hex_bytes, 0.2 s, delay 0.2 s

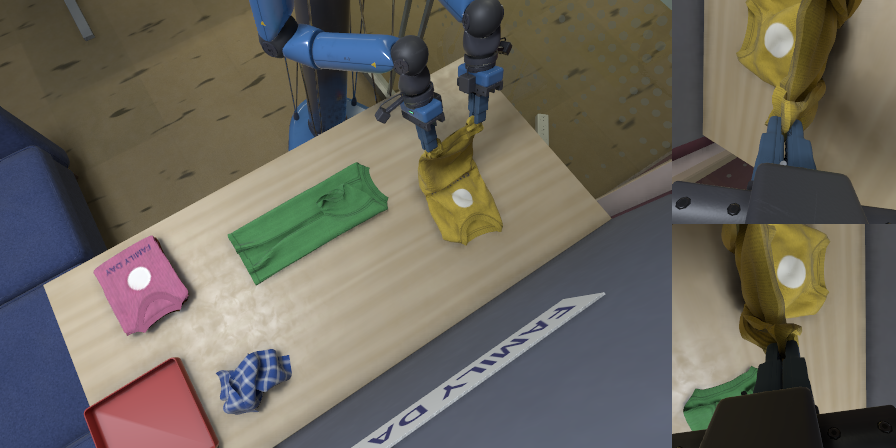R 221 799 441, 35 85 -40, 44 -53 -72, 5. L 344 797 516, 20 84 -50, -45 53 72, 7. Base. Camera 993, 0 96 29, 100 0 0

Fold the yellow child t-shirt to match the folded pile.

7F677F8288247F9801FFF8028848297DD80C7F7EEC800800800
